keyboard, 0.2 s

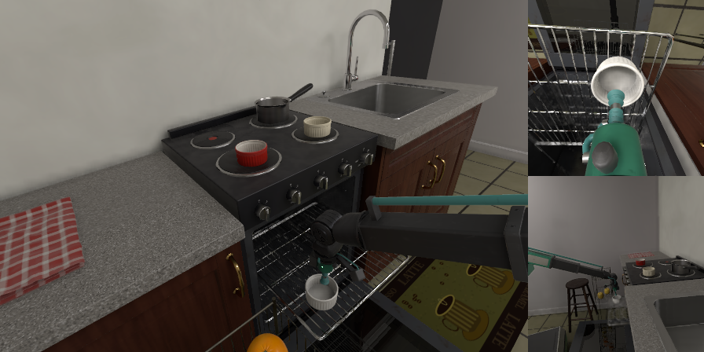R 116 632 502, -2 100 1, -60 0 -80, 40. Camera 1266, -4 50 87, 100 8 0

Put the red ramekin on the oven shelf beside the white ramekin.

> a1 r46
